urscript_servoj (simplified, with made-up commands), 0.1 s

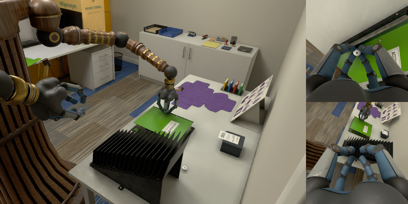R joints 80 105 -87 131 -40 39 -115, 533 -142 469, 14 78 -61, 86 -40 -31, 28, tips 0 -23 178, 24 1 179, 0 24 179, -23 0 179. L joints 65 81 -105 82 82 -74 -156, 691 532 81, 0 0 -100, 100 8 0, 20, tips 0 19 179, 19 0 179, -1 -20 179, -20 1 179. Torso joints 350. Base. Camera 988 -654 896, -27 81 -53, 93 35 6
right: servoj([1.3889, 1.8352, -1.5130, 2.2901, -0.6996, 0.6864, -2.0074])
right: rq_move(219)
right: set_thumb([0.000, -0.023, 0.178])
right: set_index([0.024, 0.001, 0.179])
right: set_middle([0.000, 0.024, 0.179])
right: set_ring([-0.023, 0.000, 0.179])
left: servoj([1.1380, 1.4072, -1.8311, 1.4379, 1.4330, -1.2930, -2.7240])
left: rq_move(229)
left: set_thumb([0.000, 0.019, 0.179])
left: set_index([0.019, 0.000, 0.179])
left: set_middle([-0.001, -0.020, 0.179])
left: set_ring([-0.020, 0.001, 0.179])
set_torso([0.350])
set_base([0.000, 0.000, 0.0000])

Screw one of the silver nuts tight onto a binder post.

right: set_middle([0.000, 0.025, 0.180])
right: set_ring([-0.024, 0.000, 0.179])
left: servoj([1.1338, 1.4225, -1.8502, 1.4359, 1.4519, -1.2758, -2.8636])
left: rq_move(247)
left: set_thumb([0.000, 0.020, 0.179])
left: set_index([0.019, -0.001, 0.179])
left: set_middle([-0.002, -0.020, 0.179])
left: set_ring([-0.020, 0.001, 0.178])
set_base([0.000, 0.000, -0.0003])
